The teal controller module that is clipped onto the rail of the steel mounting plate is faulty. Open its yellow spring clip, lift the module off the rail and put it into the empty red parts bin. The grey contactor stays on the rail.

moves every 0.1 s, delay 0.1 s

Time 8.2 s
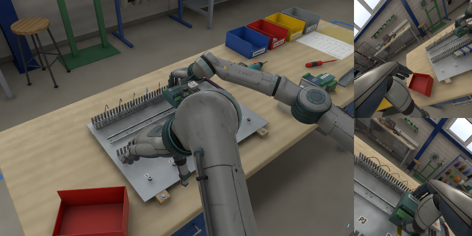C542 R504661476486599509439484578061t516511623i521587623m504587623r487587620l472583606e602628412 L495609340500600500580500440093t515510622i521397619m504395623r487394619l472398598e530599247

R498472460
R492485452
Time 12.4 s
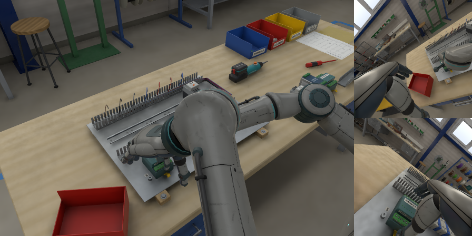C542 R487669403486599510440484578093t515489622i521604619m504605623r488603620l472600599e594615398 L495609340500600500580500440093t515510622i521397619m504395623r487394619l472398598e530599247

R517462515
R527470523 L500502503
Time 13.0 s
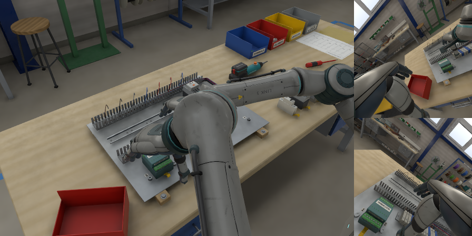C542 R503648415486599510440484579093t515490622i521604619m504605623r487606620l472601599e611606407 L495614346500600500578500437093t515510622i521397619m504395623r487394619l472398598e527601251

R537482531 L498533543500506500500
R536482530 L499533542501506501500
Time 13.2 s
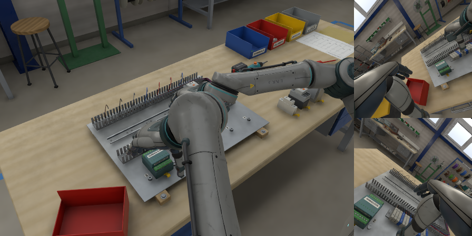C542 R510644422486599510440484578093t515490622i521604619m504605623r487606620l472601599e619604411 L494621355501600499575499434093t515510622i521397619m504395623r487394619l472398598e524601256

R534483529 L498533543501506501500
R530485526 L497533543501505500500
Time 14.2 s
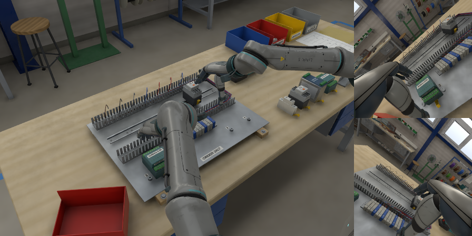C542 R530634438487599509440485579093t515490622i521604619m504605623r487606620l472602598e638604417 L491658399500600500559500419093t515510622i521397619m504395623r487394619l472398598e516611291

L493527515
L494520509
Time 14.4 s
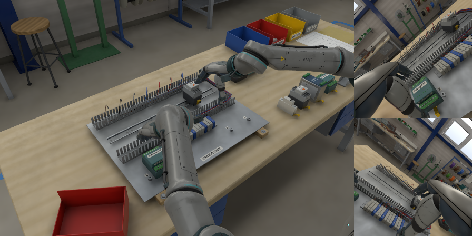C542 R530634438487599509440485579093t515490622i521604619m504605623r487606620l472602598e638604417 L489665404500600500559500419093t515510622i521397619m504395623r487394619l472398598e516614297

L496510504
L499504501
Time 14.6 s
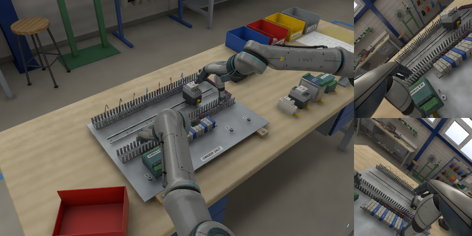C542 R530634438487599509440485579093t515490622i521604619m504605623r487606620l472602598e638604417 L488670406500600500559500419093t515510622i521397619m504395623r487394619l472398598e516617299

hold
hold
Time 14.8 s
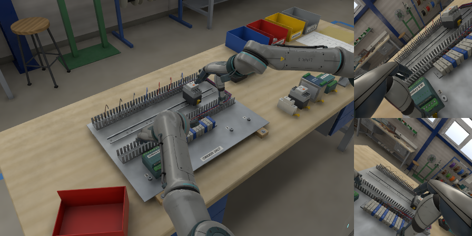C542 R530634438487599509440484579093t515490622i521604619m504605623r487606620l472602598e638604417 L488671406500600500559500419093t515510622i521397619m504395623r487394619l472398598e516617299

hold
L500507498
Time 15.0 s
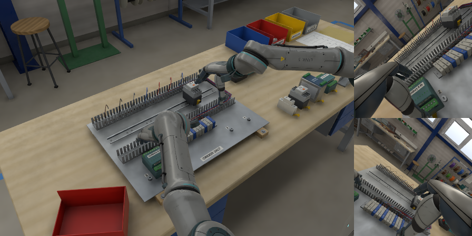C542 R530634438487599509440485579093t515490622i521604619m504605623r487606620l472602598e638604417 L488671406500600500559500419093t515510622i521397619m504395623r487394619l472398598e516617299

L501515497
L501518497
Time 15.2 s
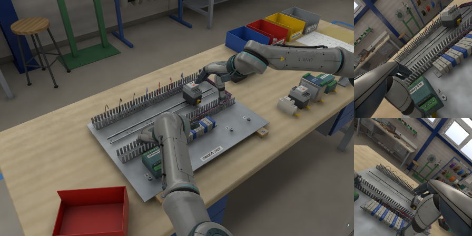C542 R530634438487599509440485579093t515490622i521604619m504605623r487606620l472602598e638604417 L488674405500600500559500419093t515510622i521397619m504395623r487394619l472398598e515618299

L501518499
L500518499
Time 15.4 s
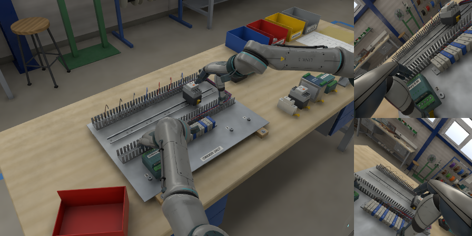C542 R530634438487599509440485579093t515490622i521604619m504605623r487606620l472602598e638604417 L488677405500600500559501419093t515510622i521397619m504395623r487394619l472398598e515619298

L500517499500499500500t500494500i500505502m500506500r500506500l500504502
L500511500t500488500i500511503m500512500r500512500l500508504
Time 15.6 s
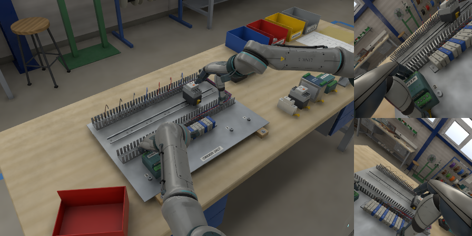C542 R530634438487599509440485579093t515490622i521604619m504605623r487606620l472602598e638604417 L488681405500600500559500419093t515510622i521397619m504395623r487395619l472399598e514620298

L500505500t500488500i500511503m500512500r500511500
L500501500t500497500i499500500m500499500r500504500l500503501
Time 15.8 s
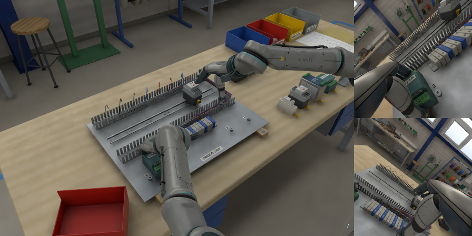C542 R530634438487599509440485579093t515490622i521604619m504605623r487606620l472602598e638604417 L488683405500600501560501420088t515504622i521400620m504402623r487402620l472404601e514621299

Lt500482502i500507502m500502501
Lt501463498i500517503m500507501r500505501l500499500
L500500500t503450493i500525503m500513500r500507501
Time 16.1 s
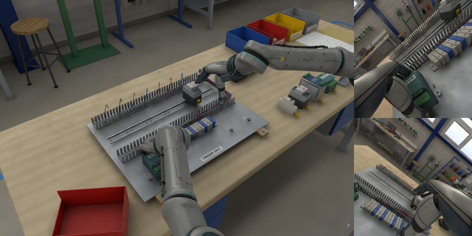C542 R530634438487599509440484579093t515490622i521604619m504605623r487606620l472602598e638604417 L488683405500600501559501420088t515504622i521400620m504402623r487402619l472406602e514621299

hold
Lt502451492i499525503m500514500l500501501
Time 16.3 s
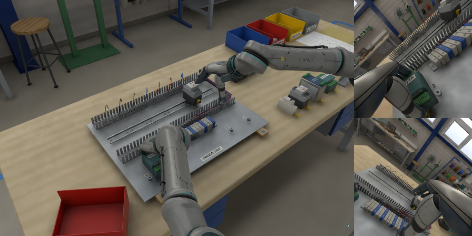C542 R530634438487599509440484579093t515490622i521604619m504605623r487606620l472602598e638604417 L488683405500600500560500420085t515502623i521401621m504403623r487403619l472405602e514621299

L500500500m500513500r501507501
L500497500
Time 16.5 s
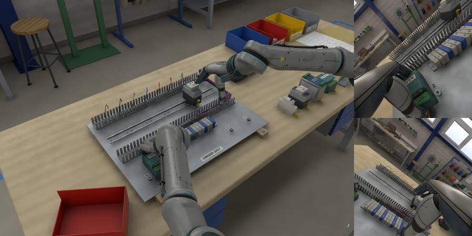C542 R530634438487599509440485579093t515490622i521604619m504605623r487606620l472602598e638604417 L488683405500600500559500420085t515502623i521401621m504403623r487403619l472405602e514621299

L500492500500500500500
L500483500
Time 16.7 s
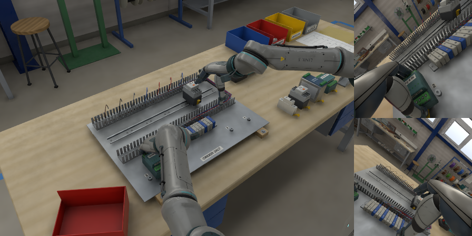C542 R530635438487599509440485579093t515490622i521604619m504605623r487606620l472602598e638604417 L488682405500600500559500420085t515502623i521401621m504403623r487403619l472406602e514621299

L501475499
L502468497
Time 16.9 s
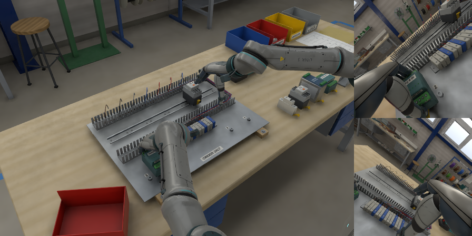C542 R530634438487599509440485579093t515490622i521604619m504605623r487606620l472602598e638604417 L488677405500600500559500420085t515502623i521401621m504403623r487403619l472406602e515619298

L503464495
L501460488
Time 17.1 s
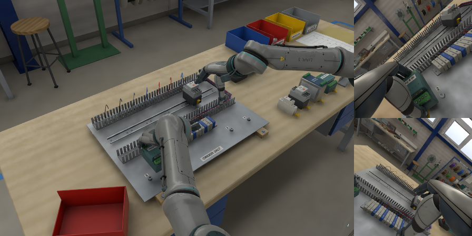C542 R530634438487599509440485579093t515490622i521604619m504605623r487606620l472602598e638604417 L489671404500600500560500420085t515502623i521401621m504403623r487403619l472406602e515617297

L497461481500499500500
L489472477500494500500
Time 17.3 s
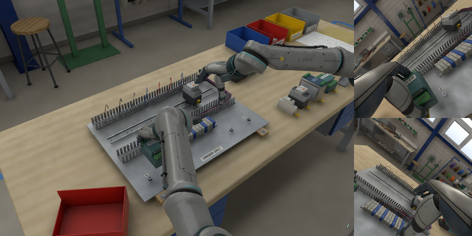C542 R530635438487599509440485579093t515490622i521604619m504605623r487606620l472602598e638604417 L489662401500600500560500420085t515502623i521401621m504403623r487403619l472406602e516614295

L481487475500488500500
L472497471499485500500
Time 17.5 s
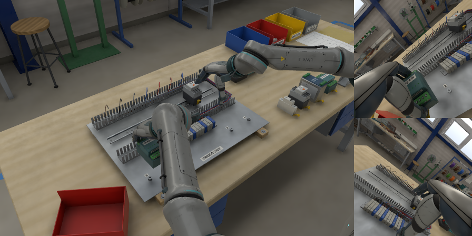C542 R530634438487599509440484579093t515490622i521604619m504605623r487606620l472602598e638604417 L486657396500600501565501424085t515502623i521401621m504403623r487403619l472406602e516611291

L465501467499484500500
L463502465500484500500
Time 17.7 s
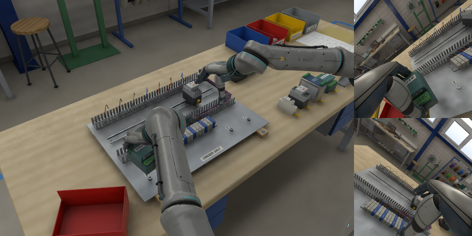C542 R530634438487599509440485579093t515490622i521604619m504605623r487606620l472602598e638604417 L479657389500600500573500432085t515502623i521401621m504403623r487403619l472406602e516610287

L463502464500484500500
L464501465500484500500
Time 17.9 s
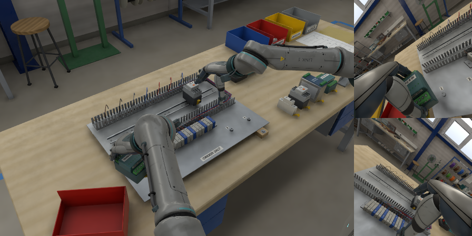C542 R530634438487599509440485579093t515490622i521604619m504605623r487606620l472602598e638604417 L470658381500600500581500441085t515502623i521401621m504403623r487403619l472406602e515610283

L464502465500484500500
L464502465500484500500
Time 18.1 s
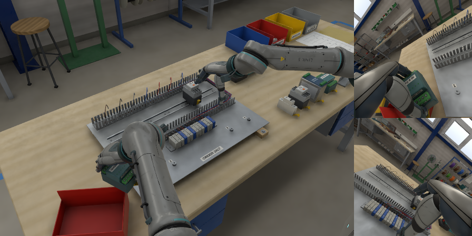C542 R530634438487599509440485579093t515490622i521604619m504605623r487606620l472602598e638604417 L463658374500600501588500452085t515502623i521401621m504403623r487403619l472406602e515610279

L464501465499484500500
L468501469499486500500
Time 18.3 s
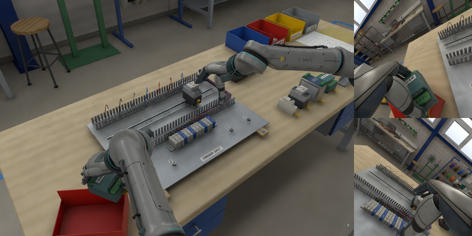C542 R530634438487599509440485579093t515490622i521604619m504605623r487606620l472602598e638604417 L454659366501600501593500463085t515502623i521401621m504403623r487403619l472406602e515611276

L473501473500488501500t501451491i500525503r500508501
L479501480500491501500
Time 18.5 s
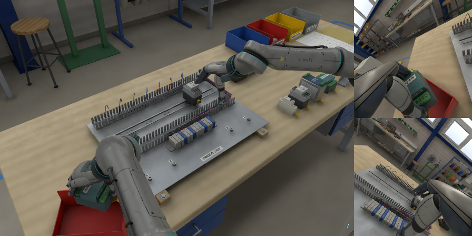C542 R530634438487599509440485579093t515490622i521604619m504605623r487606620l472602598e638604417 L446660358500600501597500475085t515502623i521401621m504403623r487403619l472406602e514612274

L486500486499494500500
L493500493499497500500
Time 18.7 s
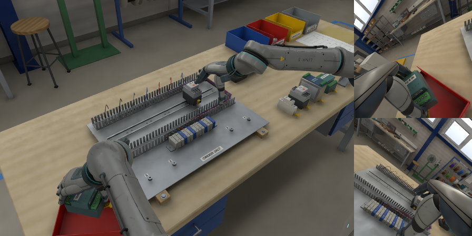C542 R530634438487599509440485579093t515490622i521604619m504605623r487606620l472602598e638604417 L443660355500600500598500479085t515502623i521401621m504403623r487403619l472406602e514612274

hold
R501500500
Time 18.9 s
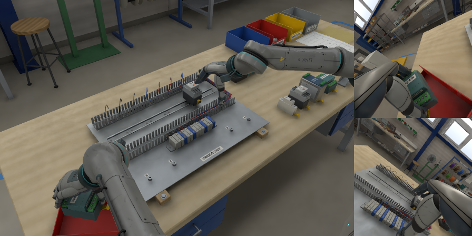C542 R530634438487599509440485579093t515490622i521604619m504605623r487606620l472602598e638604417 L442660354500600500598500480085t515502623i521401621m504403623r487403619l472406602e514612274

hold
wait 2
L501514501500499500500
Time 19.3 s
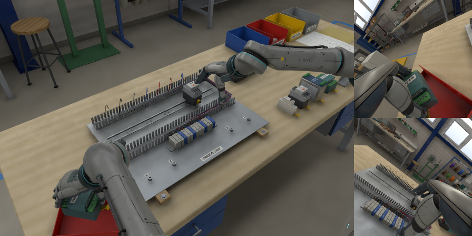C542 R530634438487599509440485579093t515490622i521604619m504605623r487606620l472602598e639604417 L442660354500600500598500480085t515502623i521401621m504403623r487403619l472406602e514612274

L501530501500498500500
L500539500
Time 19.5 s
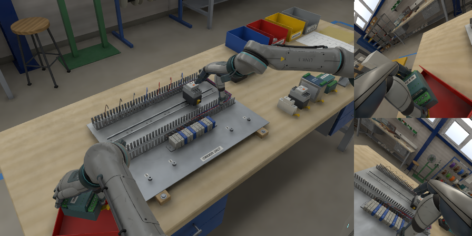C542 R530634438487599509440484579093t515490622i521604619m504605623r487606620l472602598e639604417 L443664354500600500598500481085t515502623i521401621m504403623r487403619l472406602e513614275

L499541500
L500536500t500451491m501513500r501509501
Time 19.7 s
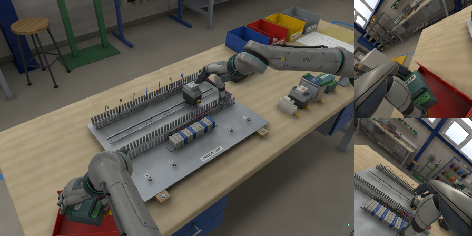C542 R530634438487599509440485579093t515490622i521604619m504605623r487606620l472602598e639604417 L442671354500600500598500482085t515502623i521401621m504403623r487403619l472406602e513615274

L501529500
L501520500
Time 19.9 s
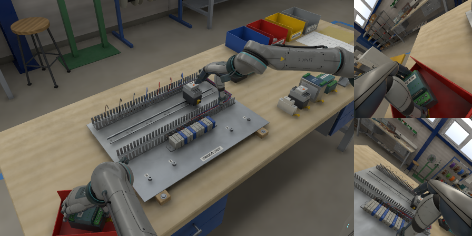C542 R530635438487599509440485579093t515490622i521604619m504605623r487606620l472602598e639604417 L442679354500600500598500482085t515502623i521401621m504403623r487403619l472406602e512618275

L500514500
L500510500
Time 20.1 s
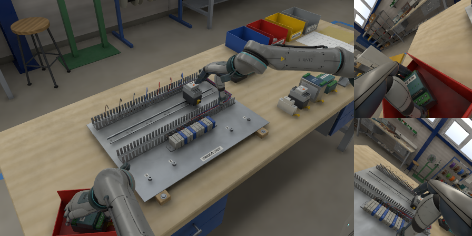C542 R530634438487599509440485579093t515490622i521604619m504605623r487606620l472602598e639604417 L442684354500600500598500482085t514502623i522401621m504403623r488403619l472406602e511620275

L500509500
hold
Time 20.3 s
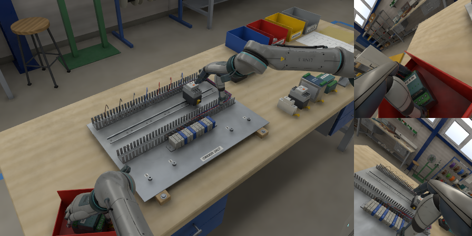C542 R530634438487599509440485579093t515490622i521604619m504605623r487606620l472602598e639604417 L442687354500600500598500482085t514502623i522401621m504403623r488403619l472406602e511621275

L501502500
hold
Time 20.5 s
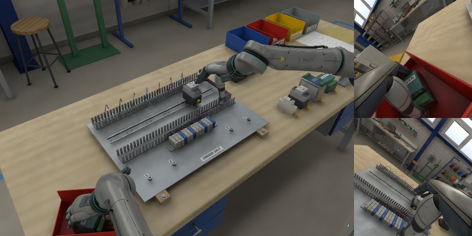C542 R530634438487599509440484579093t515490622i521604619m504605623r487606620l472602598e639604417 L442687354500600500598500482085t514502623i522401621m504403623r488403619l472406602e510621275

hold
Lt501475499i499512502m500507500r500505501
L500501500t501500500i501500500m500501500r500501500
L500500500t500501500i500498499m500498500r500498500l500498499
L500499500i500498499m500497500r500497500l500497499
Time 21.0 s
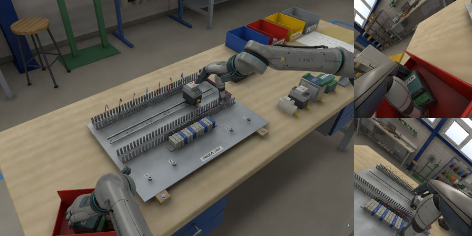C542 R530634438487599509440485579093t515490622i521604619m504605623r487606620l472602598e639604417 L442688354500600500598500482086t514503623i521401620m504402623r487402619l472406602e510621275

L500498500
L500494500i500499500
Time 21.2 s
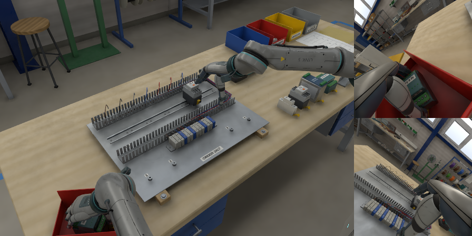C542 R530635438487599509440485579093t515490622i521604619m504605623r487606620l472602598e639604417 L442688354500600500598500482090t514505623i521399620m504400623r487400619l472404602e511621275

L500481500
L500467500
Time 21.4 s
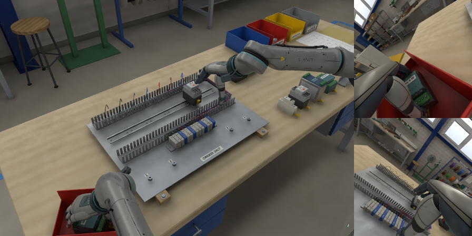C542 R530634438487599509440485579093t515490622i521604619m504605623r487606620l472602598e639604417 L442686354500600500598500482091t514504623i521398620m504399623r487399619l472403601e511619275

L501457500t500500501i500499499m500497500r500497500l500497499
L503453499t500503500m500496500r500495500l500495497
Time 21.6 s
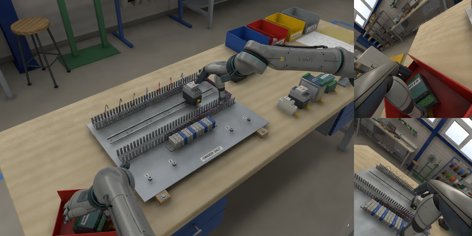C542 R530634438487599509440485579093t515490622i521604619m504605623r487606620l472602598e639604417 L442677354500600500598500482090t514503623i521398620m504399623r487399619l472403601e512616274

L506453499t501505499r500496500
L510457498t501505499
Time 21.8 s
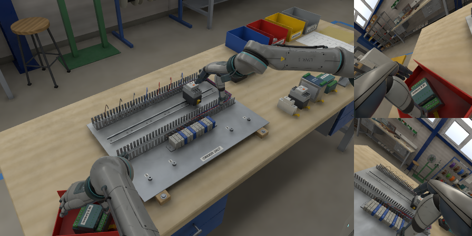C542 R530634438487599509440485579093t515490622i521604619m504605623r487606620l472602598e639604417 L443669354500600500598500482092t514504623i521397619m504397623r487396619l472401600e513614274

L511466498
L509476498
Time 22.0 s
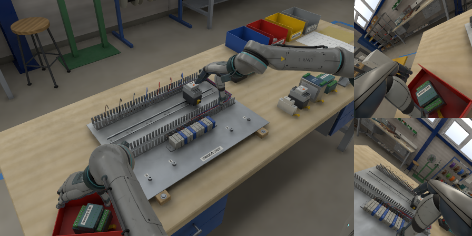C542 R530634438487599509440485579093t515490622i521604619m504605623r487606620l472602598e639604417 L445660354500600500598500482093t515508622i521397619m504395623r487394619l472398598e515610273

L505488499
Lt500501500
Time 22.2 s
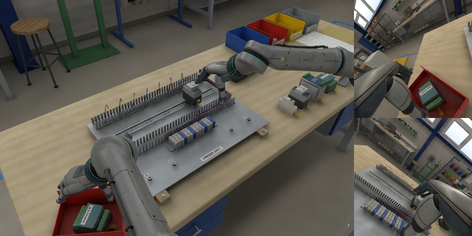C542 R530634438487599509440485579093t515490622i521604619m504605623r487606620l472602598e639604417 L447654353500600500598500482093t515509622i521397619m504395623r487394619l472398598e516608272

hold
hold
